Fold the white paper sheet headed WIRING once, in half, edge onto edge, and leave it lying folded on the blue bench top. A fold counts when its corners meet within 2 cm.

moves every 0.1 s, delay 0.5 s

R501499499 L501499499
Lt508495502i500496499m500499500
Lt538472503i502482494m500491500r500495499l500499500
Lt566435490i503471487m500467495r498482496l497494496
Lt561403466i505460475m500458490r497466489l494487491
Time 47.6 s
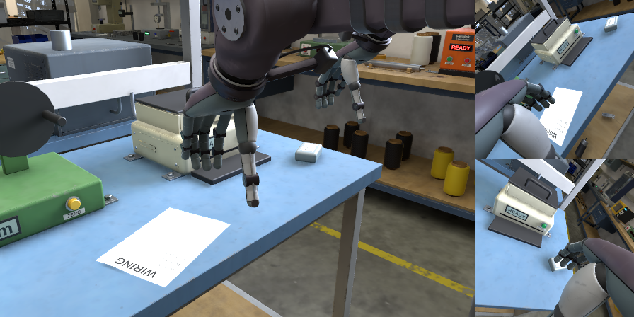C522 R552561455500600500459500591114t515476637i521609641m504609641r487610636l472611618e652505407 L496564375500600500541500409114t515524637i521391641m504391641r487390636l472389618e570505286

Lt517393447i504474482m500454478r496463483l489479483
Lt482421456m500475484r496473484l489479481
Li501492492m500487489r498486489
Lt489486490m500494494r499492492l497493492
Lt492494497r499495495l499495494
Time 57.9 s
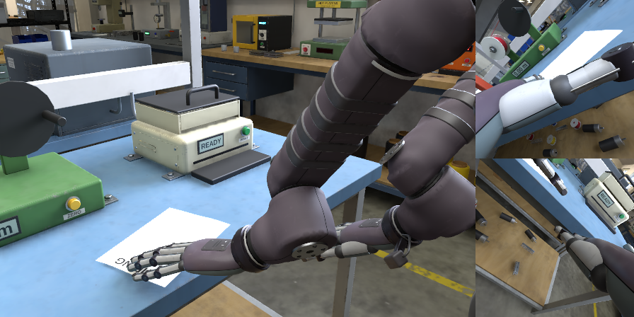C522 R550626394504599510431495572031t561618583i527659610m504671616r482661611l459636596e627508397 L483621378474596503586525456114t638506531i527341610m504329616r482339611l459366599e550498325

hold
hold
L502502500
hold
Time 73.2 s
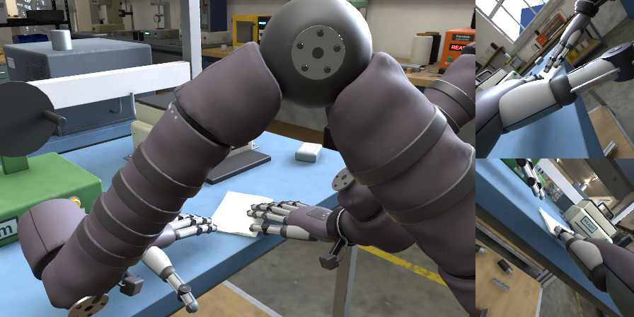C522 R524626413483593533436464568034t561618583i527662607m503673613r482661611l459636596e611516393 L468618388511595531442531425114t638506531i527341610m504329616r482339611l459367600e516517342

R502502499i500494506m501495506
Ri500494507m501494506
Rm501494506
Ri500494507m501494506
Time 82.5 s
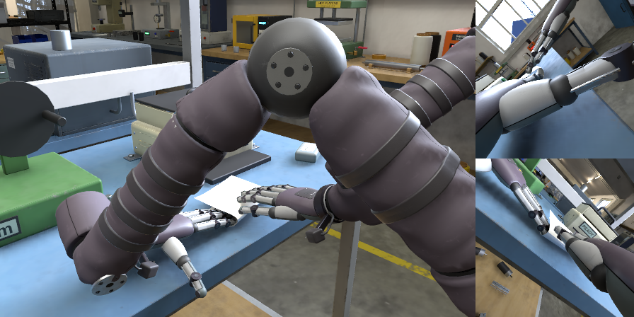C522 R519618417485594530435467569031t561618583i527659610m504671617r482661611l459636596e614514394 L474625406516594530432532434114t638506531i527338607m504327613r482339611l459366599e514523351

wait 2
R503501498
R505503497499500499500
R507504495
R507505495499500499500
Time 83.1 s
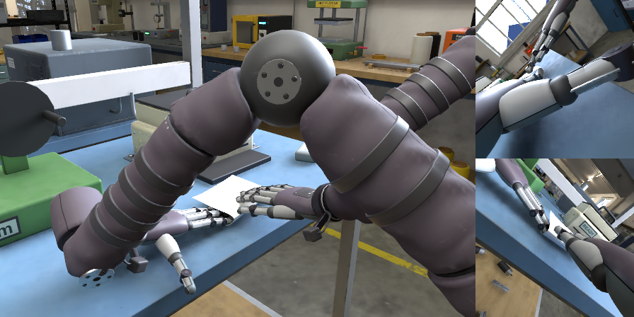C522 R519618417485594530435468569031t561618583i527659610m504671617r482661611l459636596e613514394 L472625407517594529430532436114t638506531i527338607m504327613r482339611l459366599e512526354

R507506496499500499500
R506507497499500499500
R505508498
R503509498
R502510499
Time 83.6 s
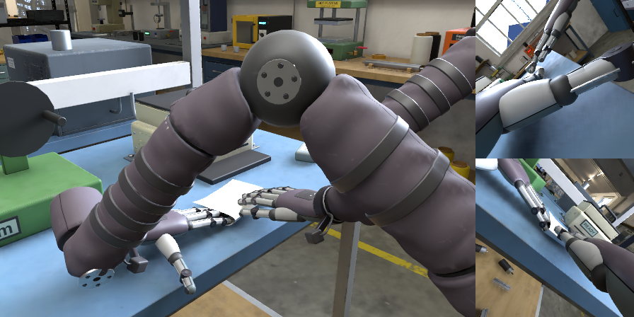C522 R520619416486595529435469569031t561618583i527659610m504671617r482661611l459636596e614514394 L472625407517594529430532436114t638506531i527338607m504327613r482339611l459366599e512526354

R501510499
R501507499
R502505499i500499502
hold
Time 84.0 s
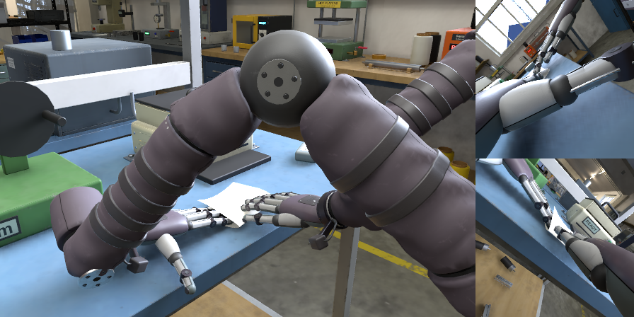C522 R522621415487595528435470570031t561618583i527659609m504671617r482661611l459636596e613515394 L472625407517594529430532436114t638506531i527338607m504327613r482339611l459366599e512526354

Ri500497504m501497503
Rm501496504
Ri500496505m501495505
hold
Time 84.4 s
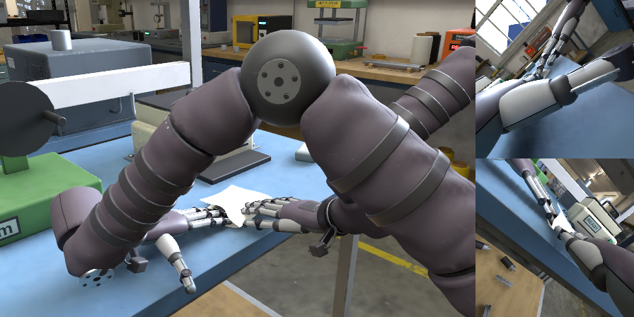C522 R522624415486595529435469569033t561618583i527661608m504673614r482661611l459636596e611516394 L472625407517594529430532436114t638506531i527338607m504327613r482339611l459366599e512526354

Ri500496505m501495505 L501498499
Ri500496505m501495505 L502492498
Ri500495505m501495506 L499490495
L493490490
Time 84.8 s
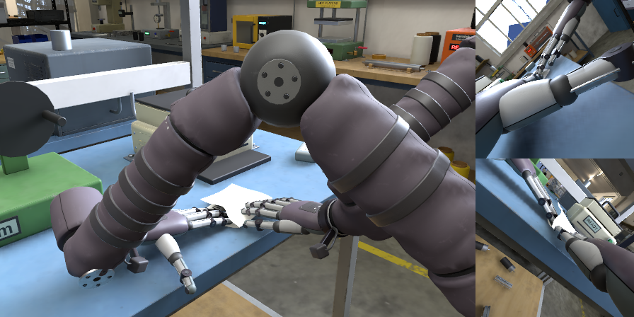C522 R522624415486594530435469569033t561618583i527661608m504672614r482661611l459636596e611516394 L472625407517594529430532436114t638506531i527338607m504327613r482339611l459366599e512526354

L486493484
Ri500496505m501495506 L481495479
L484493475500496500500
L493488472500490500500
Ri501495505 L506484476500487500500
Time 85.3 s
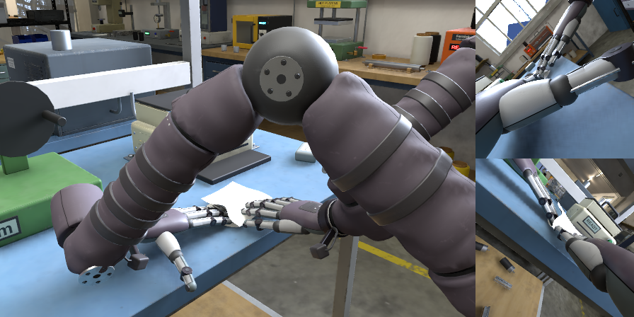C522 R522624415485594530435468569032t561618583i527660609m504671615r482661611l459636596e611516394 L472623407516595528430531436114t638506531i526340610m504329616r482339611l459366599e513525353

Rm501495506 L519485488500487500500
L528489502500491500500
Rm501495506 L531493511500494500500
Rm500494506 L530499516
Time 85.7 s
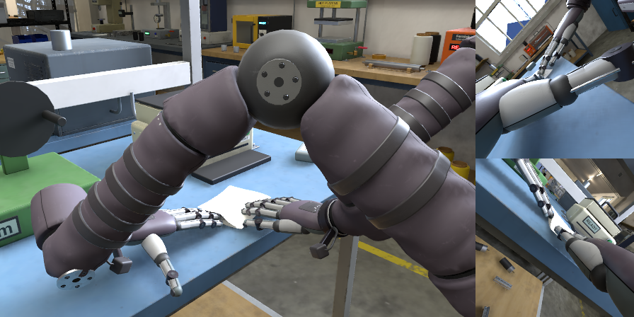C522 R522624415485594530435468569032t561618583i527660609m504671615r482661611l459636596e611516394 L467621401516595528430531435114t638506531i527341610m504329616r482339611l459366599e511526351

L527505518
L521510516
L514512511
L508513506
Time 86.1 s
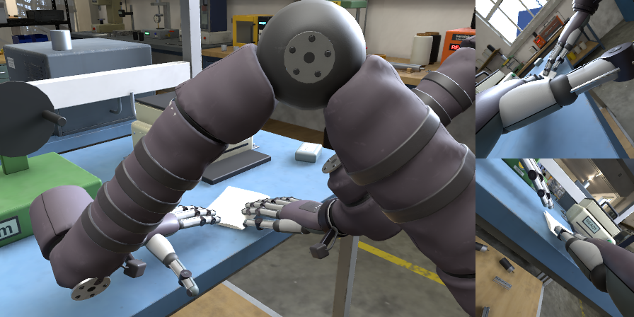C522 R522624415485594530435468569032t561618583i527659610m505671616r482661611l459636596e611516394 L470617396512595530440531426114t638506531i527341610m504329616r482339611l459366599e517518344

L503513502
L502513501
L501513500e496506510
R502499499m500494506 L501510499
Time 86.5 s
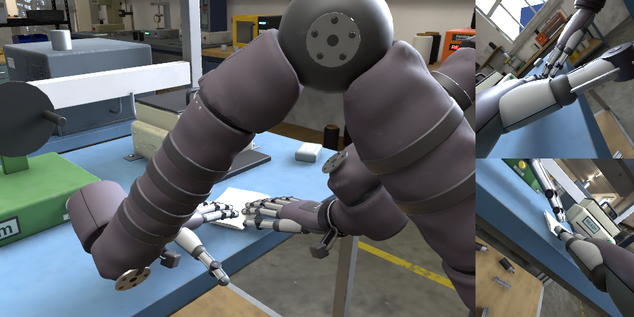C522 R522624415485594530435468569031t561618583i527659610m505671616r482661611l459636596e611516394 L479618402511595530442531425114t638506531i527341610m504329616r482339611l459366599e521514343

R502492499i501497504 L501507499
R507489502498498498500
R514491508499494499500m500496505
R521495515500491500500i500501498m500499502
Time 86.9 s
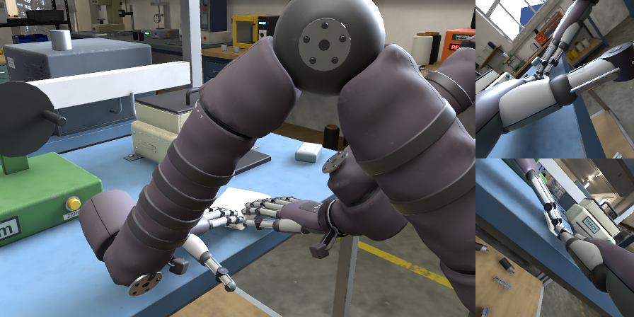C522 R522624415485594530435468569031t561618583i527659610m505671616r482661611l459636596e611516394 L481623403511595530442531425114t638506531i527341610m504329616r482339611l459366599e519516345

R524499520501489501500i500503496m500502498
R522503518502490502500m500504495
R514507512502493502500m500504495
R507511506502497502500i499501499
